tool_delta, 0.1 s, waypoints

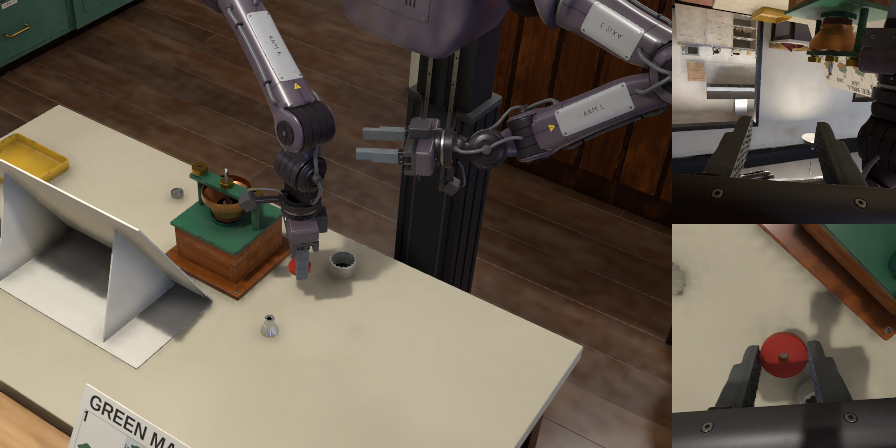R -29 1145 1287, 0 100 1, -18 -1 98, 39. L 82 972 1406, -97 12 21, -21 0 -98, 53. Base. Camera 1200, 2 63 77, 100 -3 0

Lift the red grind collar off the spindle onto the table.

R503493538501500500491 L500500500500500500500 B500500500
